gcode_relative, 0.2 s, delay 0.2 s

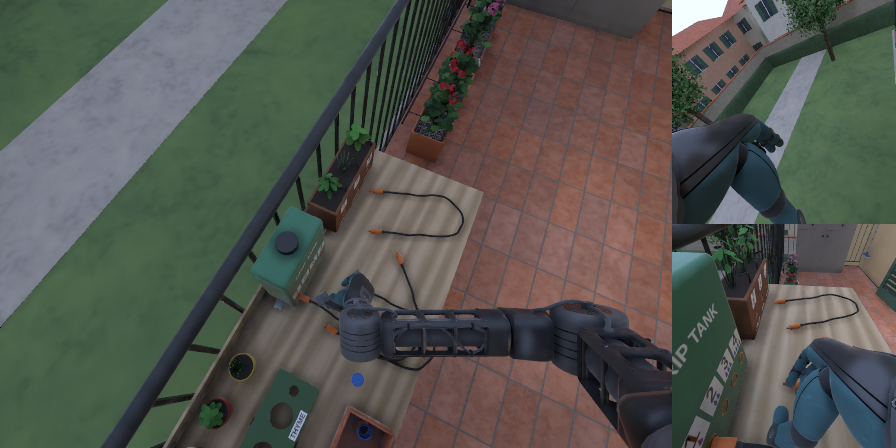R 380 -78 75, 29 42 -86, 51 -83 -23, 16, tips 17 25 107, 17 68 107, 6 43 73, -10 40 65. L 537 342 717, 0 0 -100, -100 0 0, 96, tips 15 12 123, 21 -106 124, 4 -106 125, -13 -107 122. Base. Head -19 66. Camera 216 -19 851, 39 -13 -91, -32 -95 0

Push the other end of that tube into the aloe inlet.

T1 G91 G1 X2.0 Y-47.5 Z0.1 A-2.9 B-1.4 C-5.8 S15.4
